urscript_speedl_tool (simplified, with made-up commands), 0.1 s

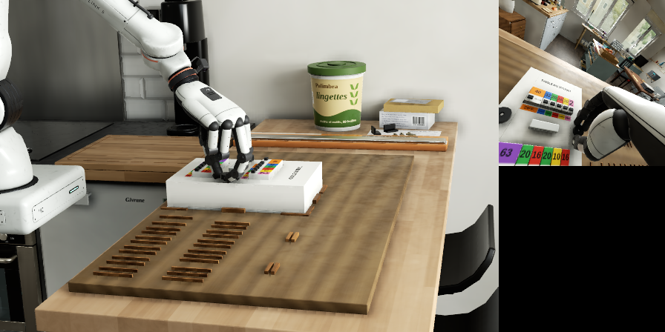R -66 443 1674, 0 100 1, 82 1 -58, 18, tips 20 47 176, 34 86 178, 8 86 178, -15 61 79, -31 59 72. Base. Camera 544, -1 25 97, 100 4 0

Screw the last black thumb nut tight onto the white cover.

speedl(in_tool([0.000, 0.000, 0.000, 0.01, 0.00, 1.45]), a=5)
rq_move(249)
set_thumb([0.019, 0.003, -0.009])
set_index([0.000, 0.000, 0.000])
set_middle([0.000, 0.000, 0.000])
set_ring([0.000, 0.000, 0.000])
set_little([0.000, 0.000, 0.000])
set_base([0.000, 0.000, 0.00])
